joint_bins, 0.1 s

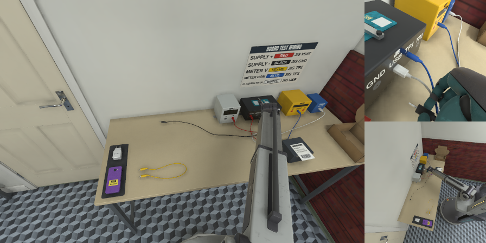R joints 24 80 242 -18 -54 68, 786 -349 44, 24 21 -95, 20 -97 -17, 0, tips 19 37 103, 19 58 104, 7 33 70, -8 29 64, -17 31 56. Torso joints 688. Base. Head 0 46. Camera 35 170 849, 69 0 -72, 0 -100 0

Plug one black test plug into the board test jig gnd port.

127 128 133 128 128 127 1 128 128 128 128 128 128 128 128 128 128 128 128 128 128 128 128 128 128 128 128 128
